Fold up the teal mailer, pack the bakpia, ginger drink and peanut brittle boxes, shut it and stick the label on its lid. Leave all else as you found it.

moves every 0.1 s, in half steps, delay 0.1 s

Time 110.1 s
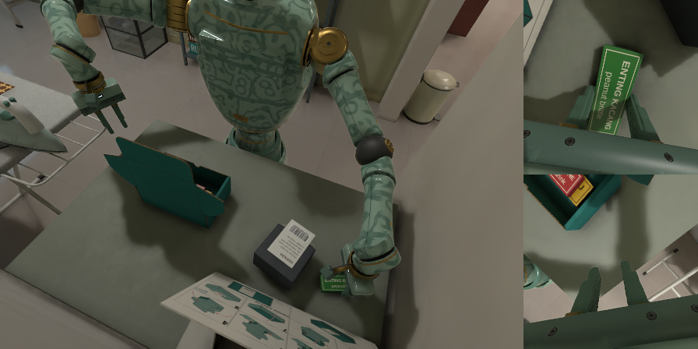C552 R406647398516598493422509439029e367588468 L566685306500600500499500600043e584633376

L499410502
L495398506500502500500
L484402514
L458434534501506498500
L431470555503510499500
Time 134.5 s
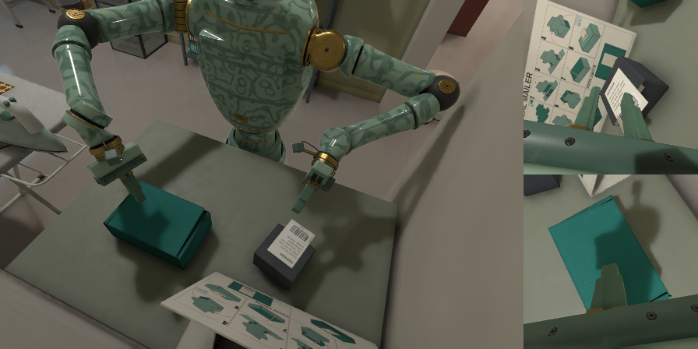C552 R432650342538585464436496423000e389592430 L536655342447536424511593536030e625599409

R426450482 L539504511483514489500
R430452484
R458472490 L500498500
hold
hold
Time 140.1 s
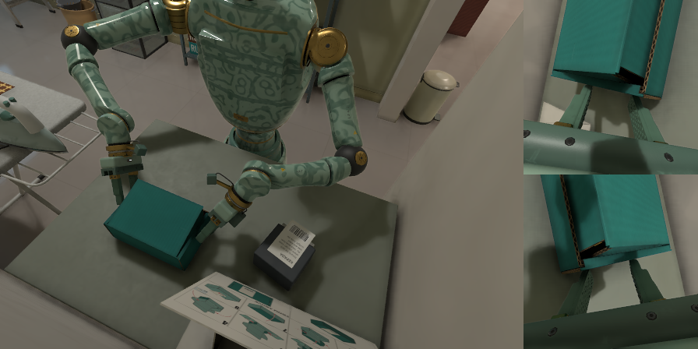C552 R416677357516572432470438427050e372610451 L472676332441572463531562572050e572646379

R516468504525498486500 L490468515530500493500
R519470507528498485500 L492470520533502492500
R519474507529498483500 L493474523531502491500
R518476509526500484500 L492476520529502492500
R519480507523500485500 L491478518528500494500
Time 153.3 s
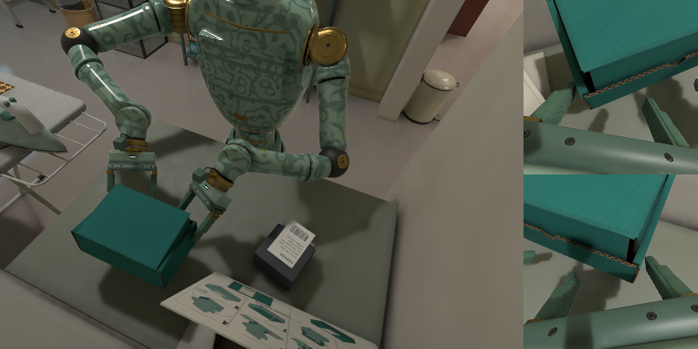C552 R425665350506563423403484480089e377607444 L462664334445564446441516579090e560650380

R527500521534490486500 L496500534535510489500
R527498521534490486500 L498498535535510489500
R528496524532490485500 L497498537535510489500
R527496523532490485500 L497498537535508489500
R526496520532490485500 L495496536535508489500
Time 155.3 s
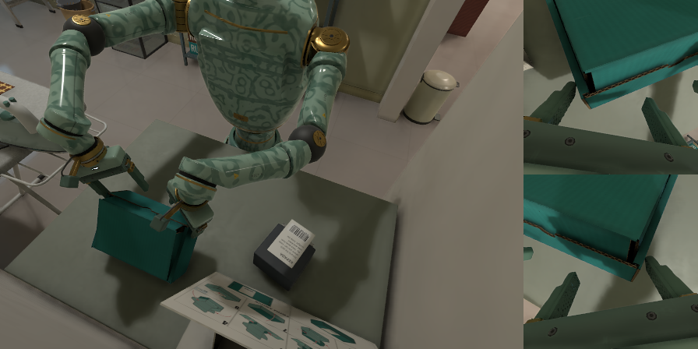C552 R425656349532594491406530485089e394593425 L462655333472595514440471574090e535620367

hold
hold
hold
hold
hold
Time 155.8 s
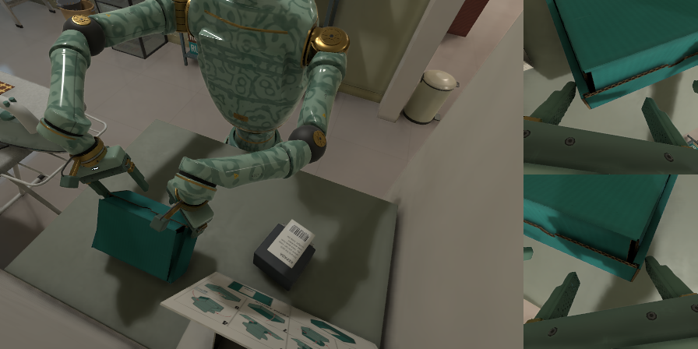C552 R425656349532594491406530485089e394593425 L462655333472595514440471574090e535620367

hold
R518498500494494495500 L486496513
R521508511485494499500 L492506525492506512500
R527518523476494503500e458490537 L497518537481506515500
R531524532470494505500e455488544 L501528546475506518500
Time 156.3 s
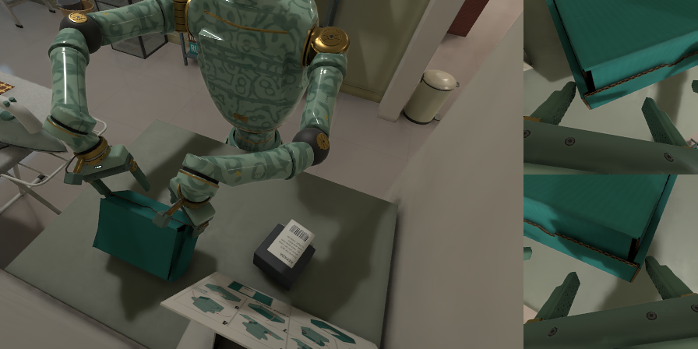C552 R426658352528594483405525482089e390592429 L463657336469595506441476577090e541625367

R531528532468494506500 L499532545473506518500
R529534531466494505500 L499536545473506518500
R528536528468494506500 L499538542473508518500
R527538525467494508500 L498542539472508519500
R527538523468494506500 L498542535473508518500
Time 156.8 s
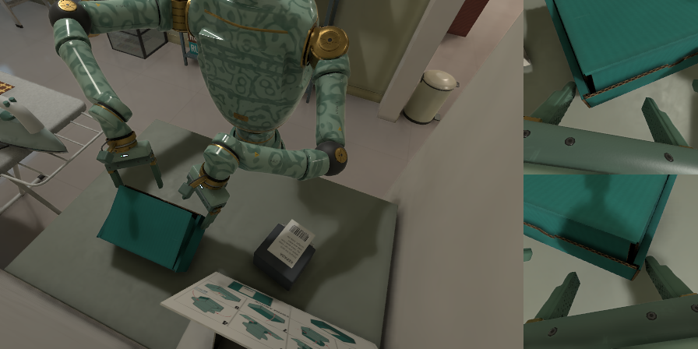C552 R429668360518588457403509478089e381590438 L466667344459589479442492581090e556640373

R527536523470492505500 L495540531477508515500
R525532517473492504500 L493534528479508514500
R523526512479492502500 L492528525484508514500
R520520510483492502500 L493524521487510511500
R503510511488492501500e490522515 L508514511492510507500
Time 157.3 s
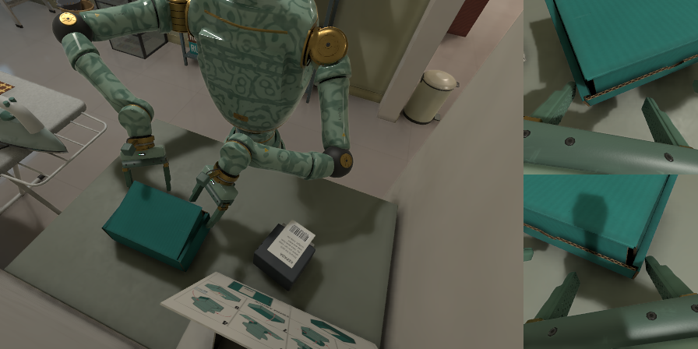C552 R431677365512579440403497477089e377602443 L468676348451579463443504582090e564650381

R487496516495490497491e482492527 L528500503495508504490
R474460529504478502500 L561484500485510499500
R472426537510466507469e482412545 L587466502470514493485
R486408518513458509500e501402525 L594454492459516488500
R503408486513454509469e513430500 L590450479454516481483
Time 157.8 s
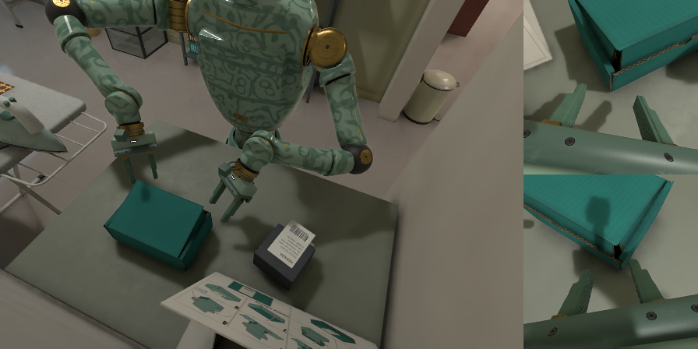C552 R426664370522582447410496456049e374587451 L485670349450572452452523585065e582646384

R517412457512450508500e521466477 L590448465452518475500
R532422447511452505490e530490455 L590446461451518473485
R554452438505462503500e543504434 L589444463448518473500
R570490430500474500491e553518424 L591448468448520473497
R574514426496480498500e558532422 L595468481450522474500
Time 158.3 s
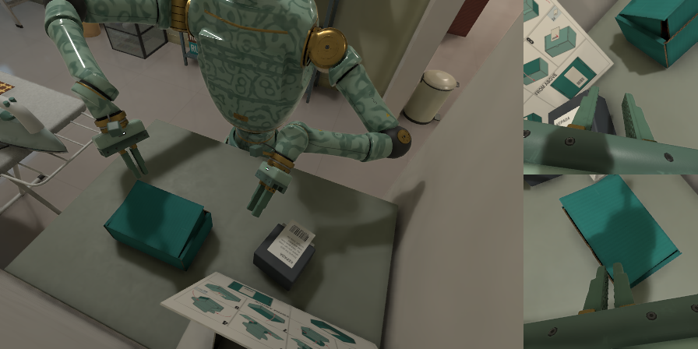C552 R437649355535586463433496426000e384584437 L509656339455555430477569569030e605630390

R570524430495484497500e558538431 L599488499454524476500
R548540455495492497500e540540453 L600500515456526475500
R521550481496498498500e518534478 L595504520460528477500
R505544496498500499500 L588508521462528478500
R500526500 L587508520464526479500
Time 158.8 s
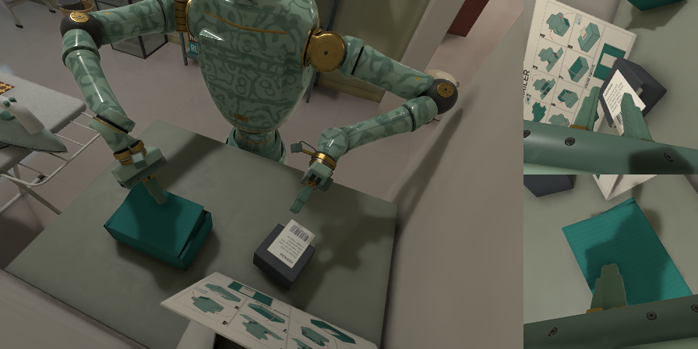C552 R447659345540584464439495421000e393594426 L535656342447536423508592538030e624602407

R501518503 L566506516472522484500
R500516504 L530502511486512493500
R500518504
R501518503 L498498499498500499500
R501514503
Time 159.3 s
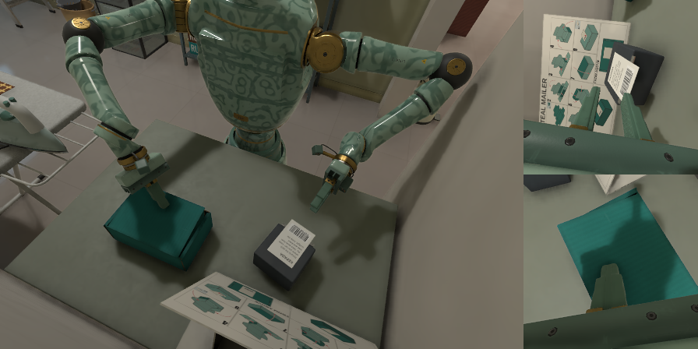C552 R447664345540584464439495421000e392596426 L544657344442531424518595525030e625593410

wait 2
R500500500
L500498500
R498502499
R498506499
R496512498501502503500
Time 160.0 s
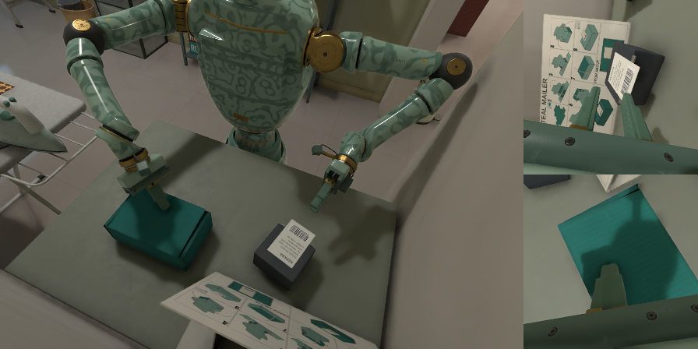C552 R448665346540584464439495421000e393597426 L544657344443531424518595525030e625593410

R495514497
R495512497
R494510499502502501500
R494510499501504503500
R494510499
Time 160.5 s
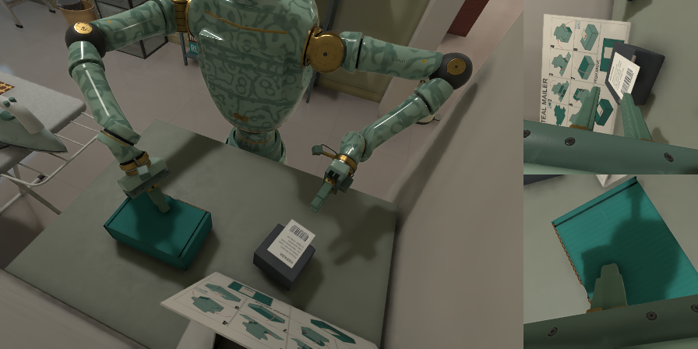C552 R447668345538585464437495422000e393598426 L544657344443531424518595525030e625593410

hold
R496502500500500500500
hold
hold
R489472499 L496526494490500506500
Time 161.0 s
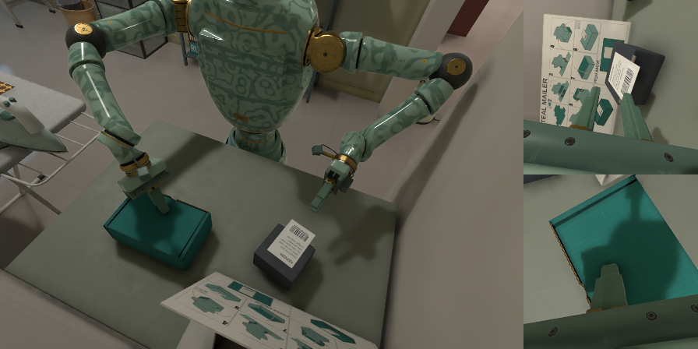C552 R447668345538585464437495422000e393598426 L544657344443531424518595525030e625593410

R481432497e493458510 L491564486478500516500
R464416491 L483566480478500516500
R440424485 L479538476489500508500
R421438484 L473514470496500503500
R417442482 L472506467
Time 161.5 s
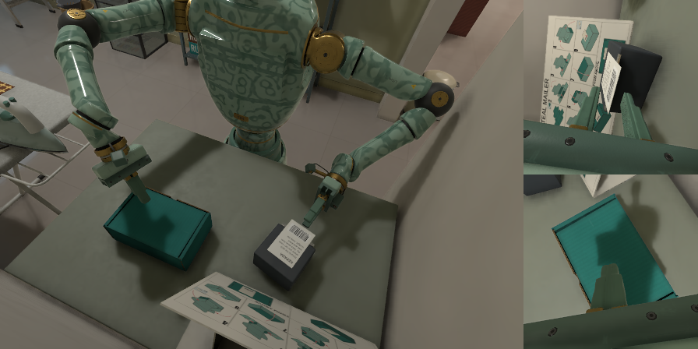C552 R434650342538585464437495423000e390591430 L539668338440515421509599512030e622613405

R418442480 L482504475
R420442481
R443458489 L500500500
R478482495
R496498498
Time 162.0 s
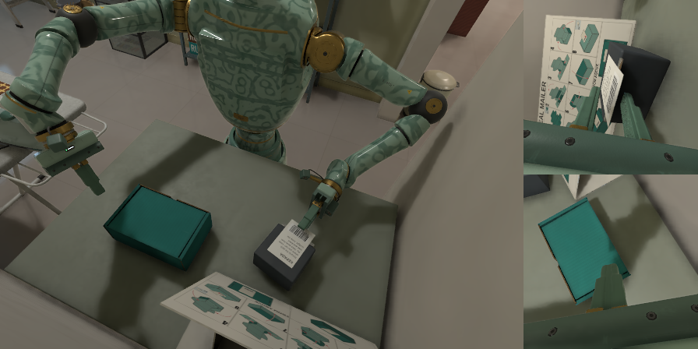C552 R417639338538585464437495422000e389590430 L536669335440515421509599512030e621616404

L502500501500500500470
hold
hold
hold
hold
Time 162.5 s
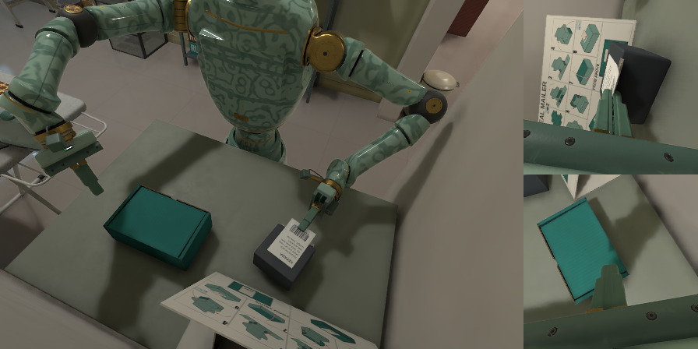C552 R417639338538585464437495423000e389590430 L536668335440515421509599512000e621616404

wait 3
L501490503500500500500
L503478504496500503500
L504470506494500504500
L504466506
L504462506497500501500
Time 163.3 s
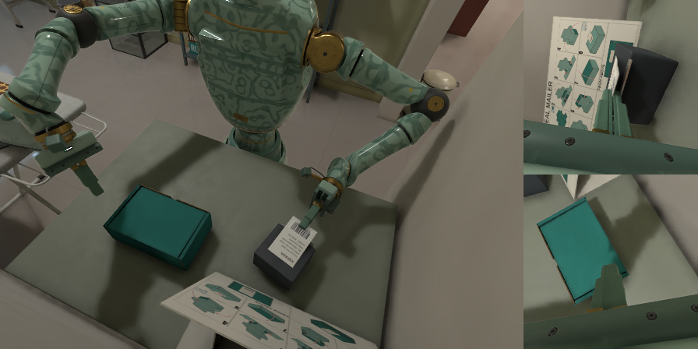C552 R417639338538585464437495423000e389590430 L537664335440512421507599509000e622613405

L504456506
L504442509503500499500
L496432512506500496500
L461450514506496496500
L423476514504494497500
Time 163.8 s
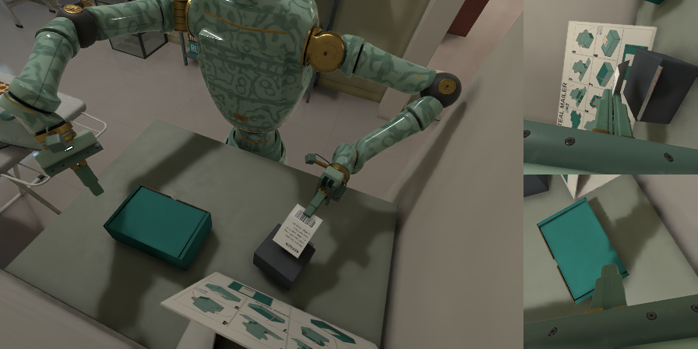C552 R417639338538585464437495423000e389590430 L536650337441514421509599511000e624604406

R500500500 L401494512503492499500
L397500512501492498500
L399504513501492498500
L399504513500492500500e415606452
L397506512500492500500
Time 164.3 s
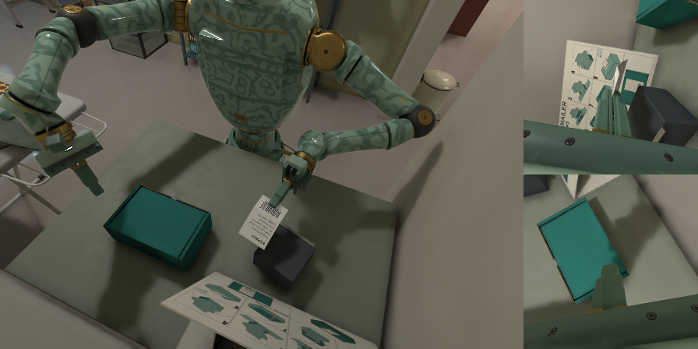C552 R417639338538585464437495423000e389590430 L510649341447516417509599514000e608633395

L397504512501492498500
L399504513503492499500
L399504513502494501500
L399504513500494500500e378558489
L399504513500492500500e375546494
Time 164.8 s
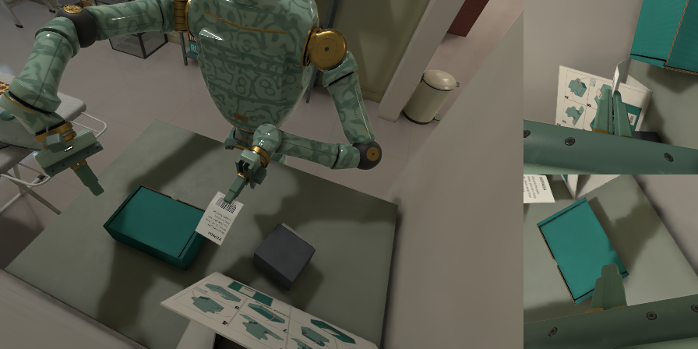C552 R417639338538585464437495423000e389590430 L482650343453517413508598515000e576654388

L398504515502492501500e377536502
L398502515502492501500e378524509
L401504514501492498500
L399504513500494500500
L399504513500494500500
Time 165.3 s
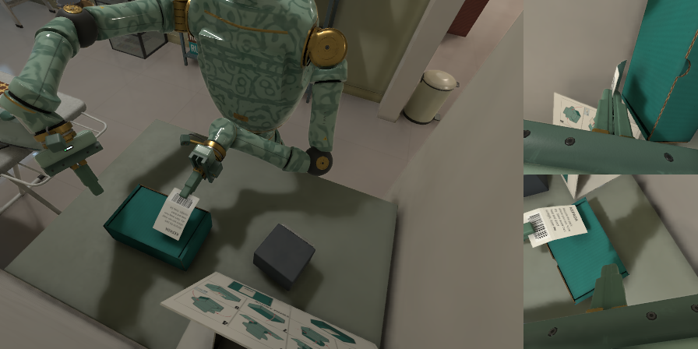C552 R417639338538585464437495423000e389590430 L455651346460518410508598517000e543660391

L408504513502494501500
L444502509502496501500
L480500503
hold
hold
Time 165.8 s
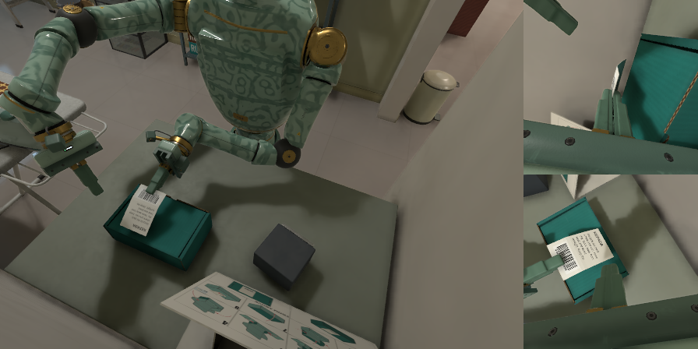C552 R417639338538585464437495423000e389590430 L439652348464519409507598518000e529659394

L502500501
hold
L502500501
L502500501
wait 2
R527526491e513504489 L499510502e502498496
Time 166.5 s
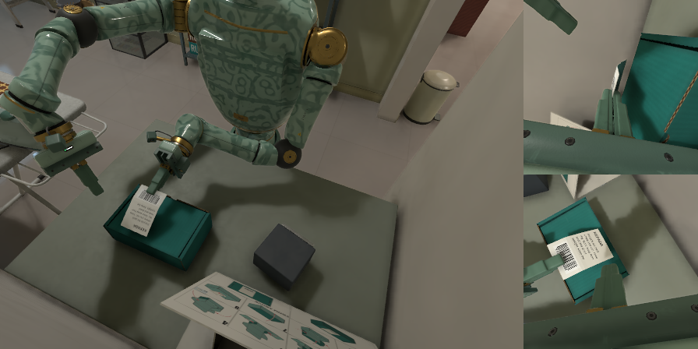C552 R417639338538585464437495423000e389590430 L439652348464519409507598518000e529659394

R552554482 L499518502e502500496
R562568476 L499522502e502502501
R560566479 L499520502
R554562483 L499520506
R544562484 L501520507
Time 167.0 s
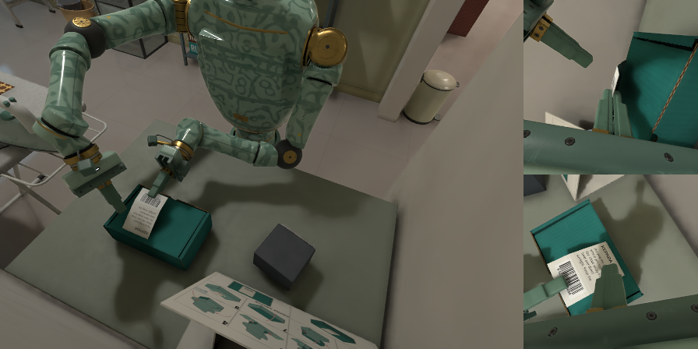C552 R430654333538585464437495422000e397597423 L438657348464519409507598518000e530660395

R525558490 L502520505
R508552497 L504520506
R499538502 L504520506
R501524503 L502520505
R502512501
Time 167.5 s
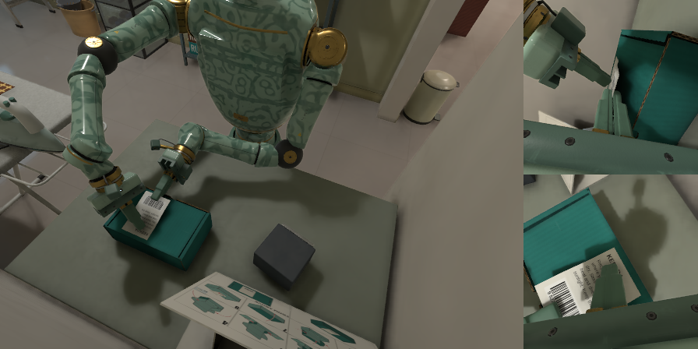C552 R435668331538585464437495423000e400605421 L439663350464519409507598518000e531661396

L501504503
hold
hold
L500498500500500500514
hold
